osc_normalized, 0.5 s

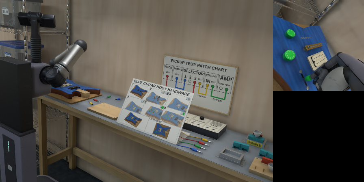R 358 145 95, 0 0 -100, 95 32 0, 0, tips 18 37 68, 15 41 105, 5 36 63, -9 34 55. Base. Camera -936 -1417 655, 80 52 -28, 56 -82 8

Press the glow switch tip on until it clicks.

[0.039, -0.003, -0.020, 0.000, 0.000, 0.000, 1.00, 0.000, 0.000, 0.000, 0.000, 0.000, 0.000, 0.000, 0.000, 0.000, 0.000, 0.000, 0.000, 0.000, 0.000, 0.000]
